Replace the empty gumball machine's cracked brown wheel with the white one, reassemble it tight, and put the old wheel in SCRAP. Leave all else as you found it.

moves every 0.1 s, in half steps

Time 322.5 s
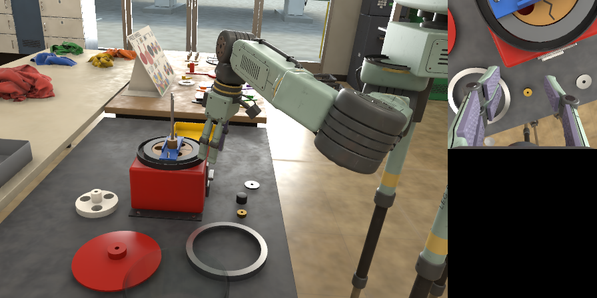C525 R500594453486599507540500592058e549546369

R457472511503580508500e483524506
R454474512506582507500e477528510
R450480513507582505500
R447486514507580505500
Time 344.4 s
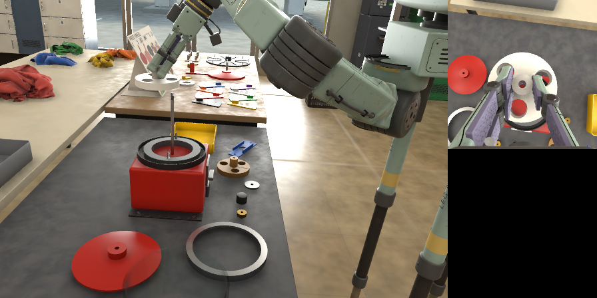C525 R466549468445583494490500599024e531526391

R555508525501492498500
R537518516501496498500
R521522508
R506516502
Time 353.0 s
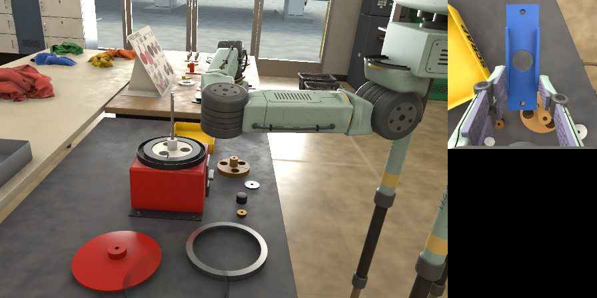C525 R515605535512596525589501454041e505560430

R456406425499482497500e517454434
R455406423499482497500e520460431
R453410422500482500500e523462434
R453408422500480500500e526462439
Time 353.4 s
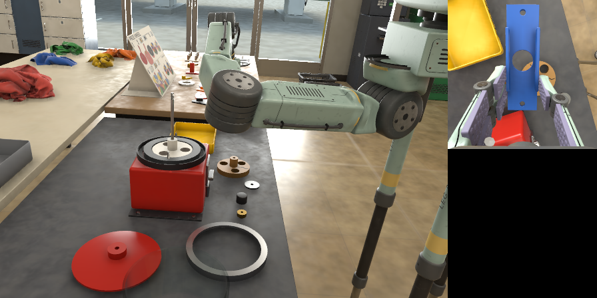C525 R506585519509596526594500465041e509551416

R454410420498480499500e527460446
R454412420498482499500e527462453
R449414416498482499500e529464453
R448420413500480500500e530468456
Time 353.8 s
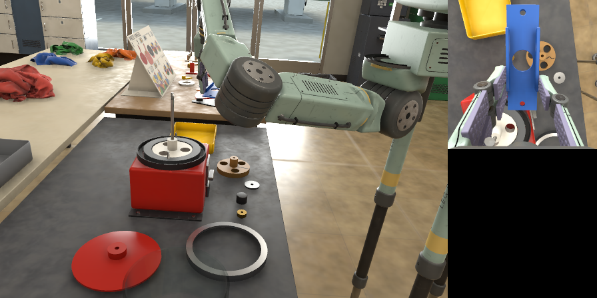C525 R496567502506596527598500479041e514544405

R445432408500480500500e535468454
R443442403500482500500e545452449
R441458398498484499500e545462451
R439474397497488501500e538482457
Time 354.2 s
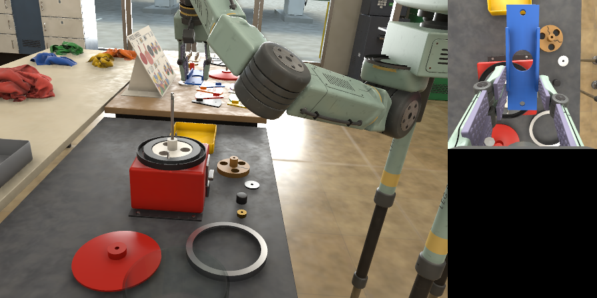C525 R484554482503596528600500492041e523536395

R442494405499492502500e529500464
R449504416500494500500e532486467
R464514437e528488472
R480524464
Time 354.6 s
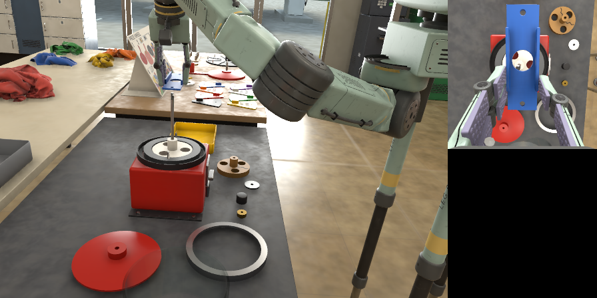C525 R474554465502596528600499496041e529534388

R489546483
R496564494
R500584500e506544479
R500596500e505546481
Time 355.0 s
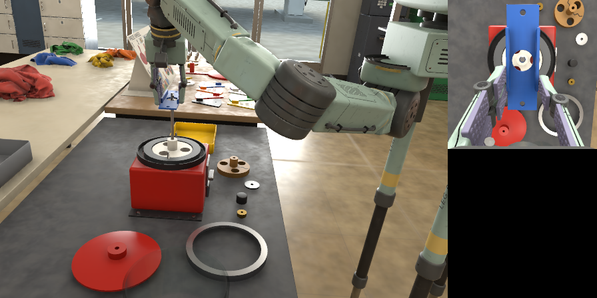C525 R473567463501596528600500496041e530541385

R500598500e505550482
R500594500e506548483
R500574500
R502550501
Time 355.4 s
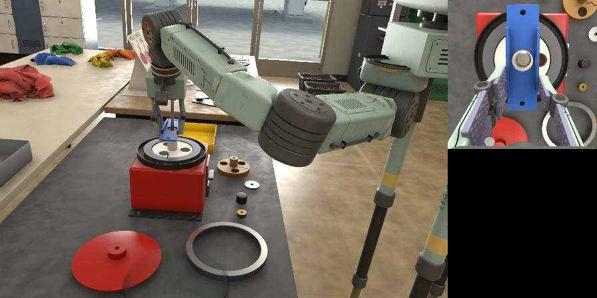C525 R473586463501596528600500496041e531551382

R500524500
hold
hold
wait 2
R500502500
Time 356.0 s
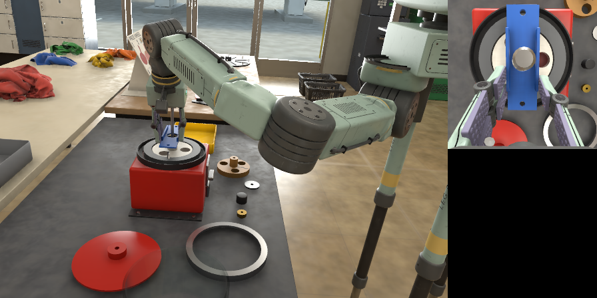C525 R473589463501596528600500496041e531553381

R500506500498498499500
R500512500
R500516500
R500522500
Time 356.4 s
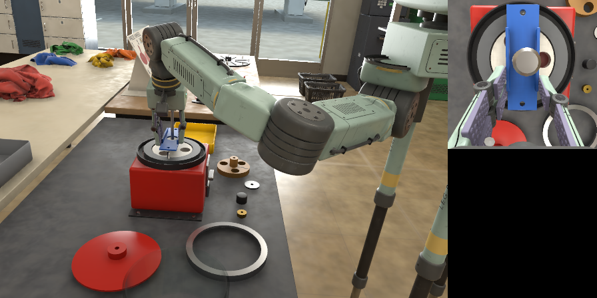C525 R473591463501596527600499497041e531554381

R500524500
R500522500
R500518500
R500514500
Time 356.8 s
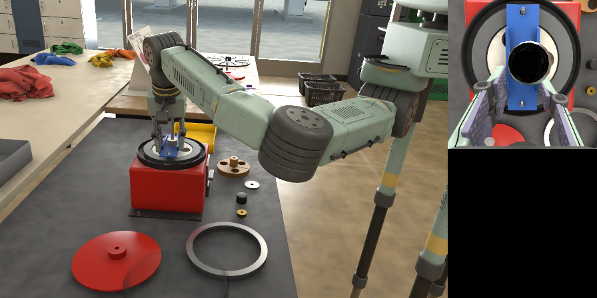C525 R473596463501596527600499497041e531556381

R500512500
hold
hold
hold
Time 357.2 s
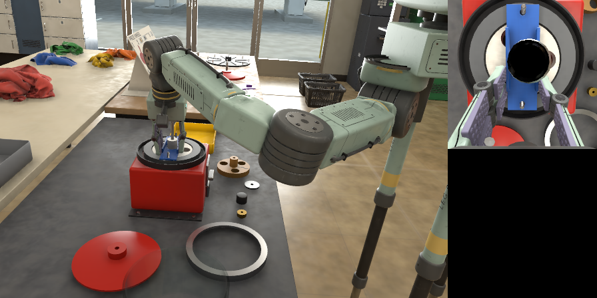C525 R473597463501596527600500497041e531558381

R500500500498502499517
R500498500
R500498500500500500500
R500496500
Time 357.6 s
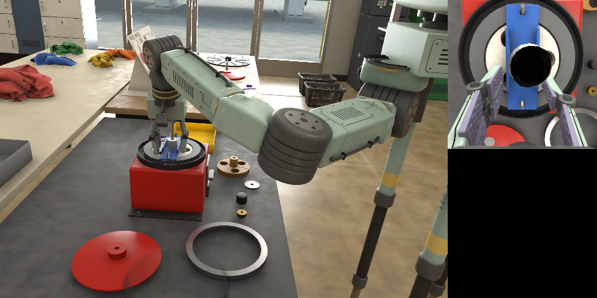C525 R473597463502596527600499496053e531557381

R500486496e503484499
R499470491500500500482
R499444485
R500422483
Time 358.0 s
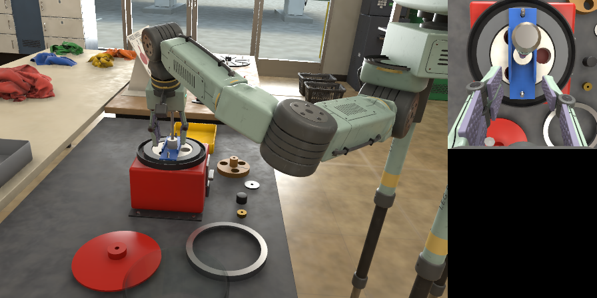C525 R473588461501596527600500497048e532554380

R502402488e502446507
R506394500e496438516
R511396521e491438524
R514410542
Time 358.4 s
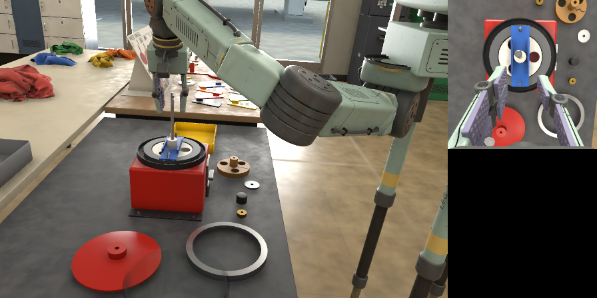C525 R474569461501596527600500497040e531542383

R520422566
R523430584e470448555
R527446596498504499500e471452559
R526464598497508501500e468458565
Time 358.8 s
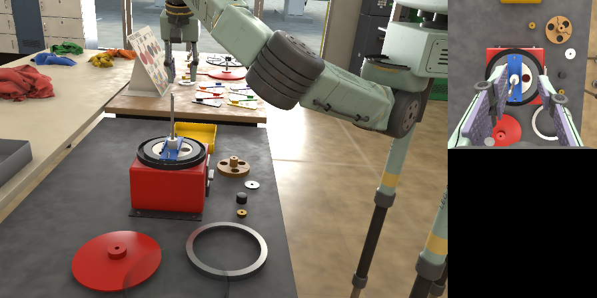C525 R479555477502597526600499496040e526532394

R525488591496512500500
R522512577496516500500
R520542570493524502500
R520570570490532503500e466520549
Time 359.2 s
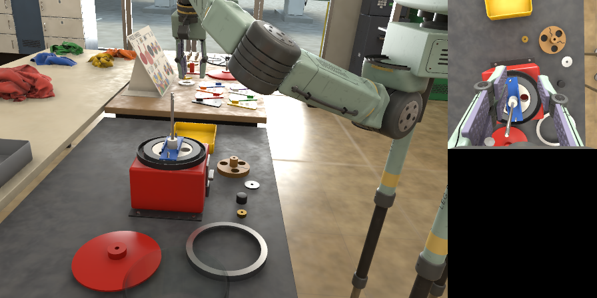C525 R484558496504598520598500481040e519529406

R518592565489538502500e466526549
R516602558488540504500e467534547
R515606551489540506500e468542543
R514610546489538506500e471546542
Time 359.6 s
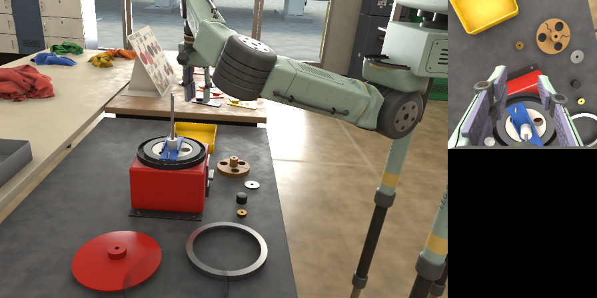C525 R487577507506599511590499457040e512536416

R511612543491538507500e475544542
R511614538491538507500e479544539
R507612531491536507500e482544536
R508614524493532508500e485548528
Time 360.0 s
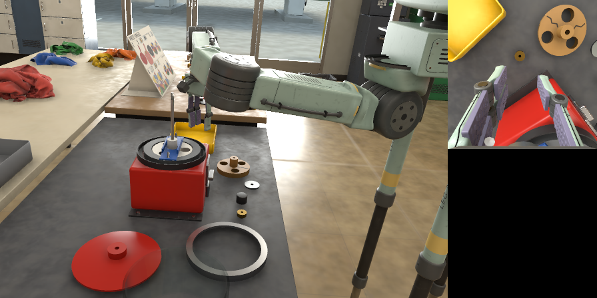C525 R490604516503600502573499432040e507545425

R505606519495522507500e489544524
R504590512499514504500e492542514
R500570504e496532505
R500546500
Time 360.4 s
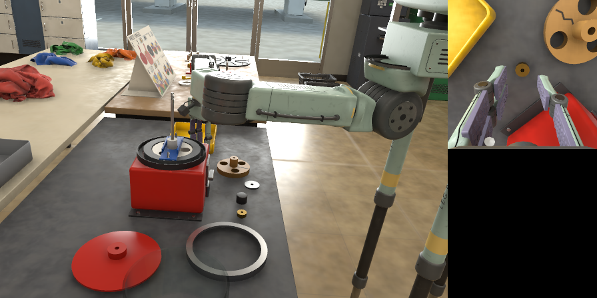C525 R490620518501600500567499426040e505554429

R500522500499500502500
hold
hold
hold
R500510500
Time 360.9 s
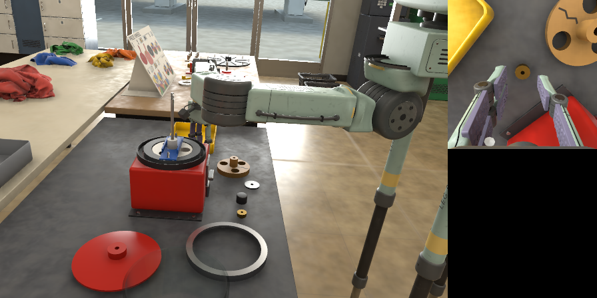C525 R490623518500600500567500426040e505555429

R500522500
R500530500
R500530500
R500526500
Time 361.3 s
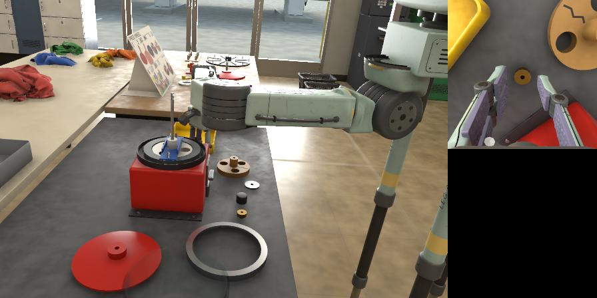C525 R490627518500600499567500426040e505558429

R500520500
R500514500
R500512500500500500460
hold
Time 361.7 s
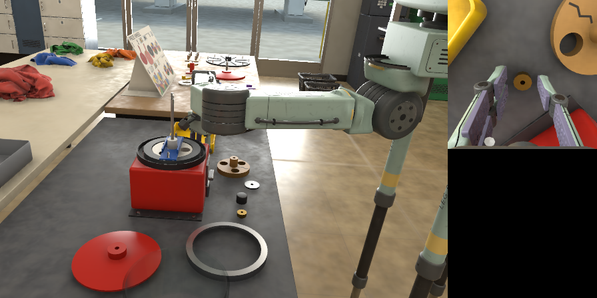C525 R490632518500600500567500426040e505560429

R498504499
hold
hold
hold
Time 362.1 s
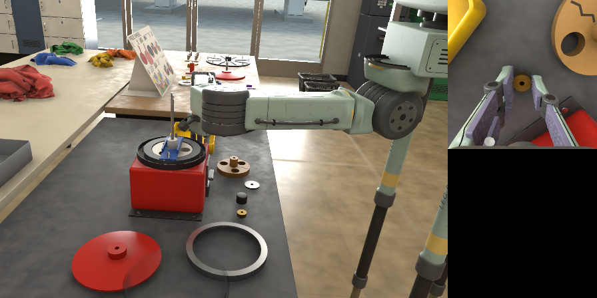C525 R490632518500600500567500426023e505561429

R501488498
R501470498
R501446498500498500500e501470496
R498426495500496500500e504456491
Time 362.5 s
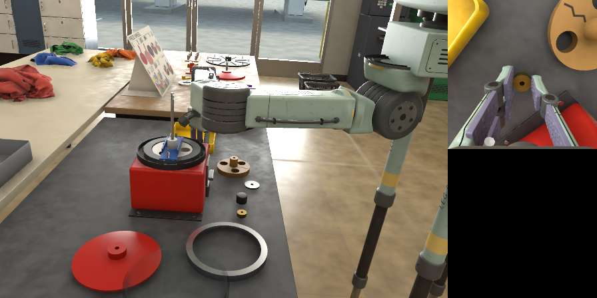C525 R490628517500600500567500426023e505558429

R491410484500490500500e507450481
R486402471500484500500e511452472
R476404456500478500500e516450465
R468414443501476498500e518456458
